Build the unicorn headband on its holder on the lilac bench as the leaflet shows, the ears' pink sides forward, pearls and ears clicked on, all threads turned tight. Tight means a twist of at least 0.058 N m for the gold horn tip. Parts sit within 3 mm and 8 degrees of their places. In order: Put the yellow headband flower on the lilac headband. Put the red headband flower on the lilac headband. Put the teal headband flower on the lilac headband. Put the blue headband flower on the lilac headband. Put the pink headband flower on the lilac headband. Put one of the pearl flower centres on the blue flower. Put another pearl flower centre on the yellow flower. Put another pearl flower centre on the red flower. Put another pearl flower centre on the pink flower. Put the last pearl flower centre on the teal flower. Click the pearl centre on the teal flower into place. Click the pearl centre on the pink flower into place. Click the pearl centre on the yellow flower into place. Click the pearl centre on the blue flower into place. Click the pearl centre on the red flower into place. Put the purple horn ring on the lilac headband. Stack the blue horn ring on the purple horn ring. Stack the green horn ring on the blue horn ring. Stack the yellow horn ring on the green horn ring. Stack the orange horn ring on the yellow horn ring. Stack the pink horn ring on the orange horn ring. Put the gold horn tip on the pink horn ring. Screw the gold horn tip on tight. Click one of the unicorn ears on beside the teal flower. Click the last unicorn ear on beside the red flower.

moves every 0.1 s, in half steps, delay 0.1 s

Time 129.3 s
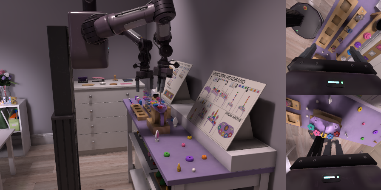C513 R517573571486599489558499418012e516473512 L499587646500600500574500567110e458483697

R480550499
R493534498
hold
hold
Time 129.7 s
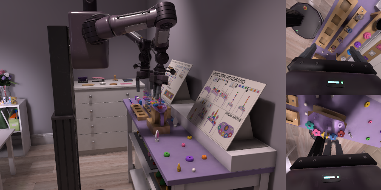C513 R513582571486598490557500418012e518479513 L499587646499600500574501567110e458483697

hold
R499508499
R499518499
R499518499
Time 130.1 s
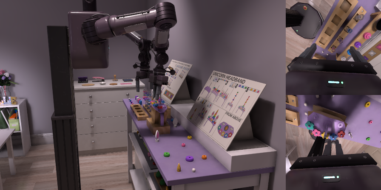C513 R513583571486598490557500418012e518479513 L499587646500600500574500567110e458483697

R499516499
R499514499
R499512499
R499510499
